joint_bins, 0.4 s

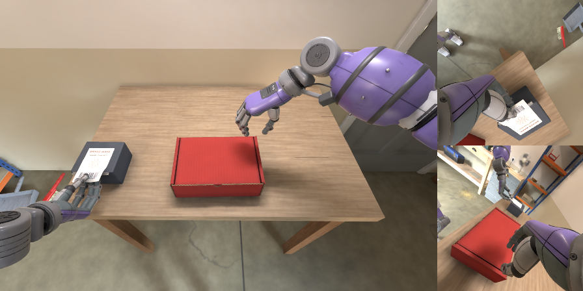R joints 89 40 -67 85 100 -71 -55, 514 -102 152, 0 0 -100, -2 100 0, 35, tips 15 22 124, 21 72 125, 4 71 125, -12 72 121. L joints 68 88 -97 128 -9 -39 -84, 403 354 76, 98 -2 -17, 17 0 98, 0, tips 15 -40 125, 21 -53 126, 4 -53 126, -13 -51 122. Torso joints 449. Base. Head 0 52. Camera 153 0 547, 62 0 -79, 0 -100 0

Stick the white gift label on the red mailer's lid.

128 129 128 129 128 128 129 93 128 128 128 128 128 128 128 128 128 128 128 128 126 136 127 136 124 127 130 0 129 122 126 128 131 127 128 129 127 128 128 128 128 128 128 128 128 128
